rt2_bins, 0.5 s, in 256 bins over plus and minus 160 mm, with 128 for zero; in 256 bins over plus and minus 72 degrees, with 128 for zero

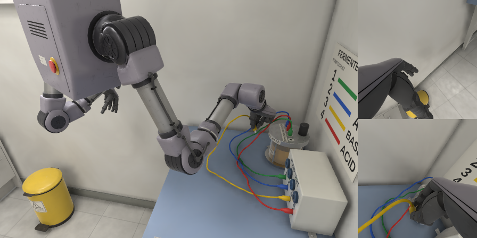R 517 -349 193, 8 16 -98, 98 -20 5, 7, tips 14 28 125, 21 52 126, 5 48 125, -12 43 55, -28 40 51. L 211 307 154, -47 -2 -88, -78 -47 42, 96, tips 15 12 123, 26 -105 124, 5 -106 125, -16 -106 122, -40 -102 103. Base. Camera -289 -712 713, 61 62 -50, 70 -72 -4

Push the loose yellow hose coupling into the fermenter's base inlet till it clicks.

0 134 76 138 144 128 78 255 128 129 127 128 128 128 128 128 128 128 128 128 128 128 128 128 128 128 128 128 128 0 128 128 128 128 128 128 128 128 128 128 128 128 128 128 128 128 128 128
